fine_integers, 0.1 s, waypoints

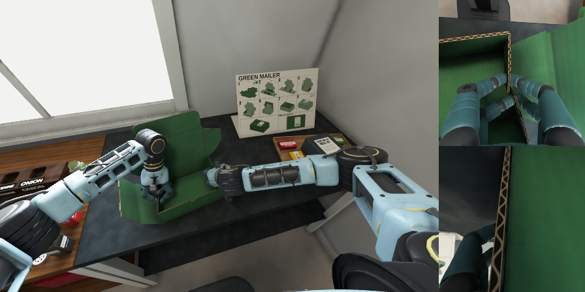R 506 -99 41, 67 9 -73, -17 98 -4, 9, tips 18 -9 129, 19 16 129, -19 12 130, -19 -10 130. L 449 119 49, -29 16 -94, 3 99 16, 0, tips 18 0 126, 19 -13 128, -19 -1 122, -19 11 127. Base. Head -15 47. Camera 127 -21 612, 66 -18 -73, -26 -97 0
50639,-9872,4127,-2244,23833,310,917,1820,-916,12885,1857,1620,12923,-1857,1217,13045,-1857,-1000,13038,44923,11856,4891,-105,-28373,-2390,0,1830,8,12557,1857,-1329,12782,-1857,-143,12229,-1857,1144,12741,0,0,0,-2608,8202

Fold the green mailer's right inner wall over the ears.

50754,-9806,3980,-2264,23776,411,0,1818,433,12247,1857,-76,12200,-1857,-1425,11528,-1857,1249,11824,44769,11932,3789,-118,-28340,-2415,0,1788,-1397,11678,1857,348,12110,-1857,517,11971,-1857,-508,11972,-1,0,0,-2524,8205
